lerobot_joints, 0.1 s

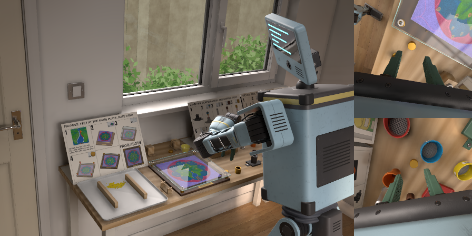R joints 86 41 -85 47 85 -74 -123, 584 -446 100, 0 0 -100, -78 -62 0, 46. L joints 69 7 -71 83 52 -97 -7, 444 -5 105, -1 1 -100, 96 26 0, 46. Torso joints 484. Base. Camera -863 1279 1051, 75 -54 -38, -55 -83 8
{"right_j1.pos": 85.7, "right_j2.pos": 40.8, "right_j3.pos": -85.4, "right_j4.pos": 46.6, "right_j5.pos": 84.9, "right_j6.pos": -73.6, "right_j7.pos": -122.5, "right_grip.pos": 42, "left_j1.pos": 68.8, "left_j2.pos": 7.5, "left_j3.pos": -71.0, "left_j4.pos": 83.2, "left_j5.pos": 52.4, "left_j6.pos": -97.3, "left_j7.pos": -7.4, "left_grip.pos": 42, "t1.pos": 484.4, "forward.pos": 0.0, "left.pos": 0.0, "turn_left.pos": 0.0}

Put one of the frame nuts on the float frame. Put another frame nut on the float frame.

{"right_j1.pos": 86.5, "right_j2.pos": 41.0, "right_j3.pos": -87.3, "right_j4.pos": 47.1, "right_j5.pos": 86.0, "right_j6.pos": -73.1, "right_j7.pos": -99.7, "right_grip.pos": 42, "left_j1.pos": 68.3, "left_j2.pos": 7.5, "left_j3.pos": -72.5, "left_j4.pos": 81.7, "left_j5.pos": 52.1, "left_j6.pos": -95.0, "left_j7.pos": -12.9, "left_grip.pos": 42, "t1.pos": 484.1, "forward.pos": -0.1, "left.pos": -0.2, "turn_left.pos": 0.0}
